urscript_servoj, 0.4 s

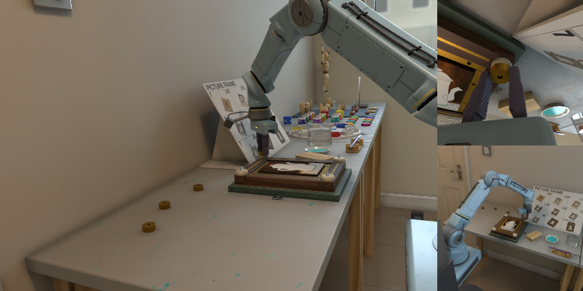R joints 16 45 -24 84 3 65 74, 562 -300 68, 0 0 -100, 67 -74 0, 25. Torso joints 397. Base. Camera 203 691 304, 44 -87 -20, -90 -43 -7
servoj([0.2833, 0.7770, -0.4240, 1.4732, 0.0482, 1.1323, 1.2921])
rq_move(167)
set_torso([0.397])
set_base([0.000, 0.000, 0.0000])

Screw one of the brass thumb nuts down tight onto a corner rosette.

servoj([0.2803, 0.7814, -0.4287, 1.4756, 0.0621, 1.1253, 1.3182])
rq_move(114)
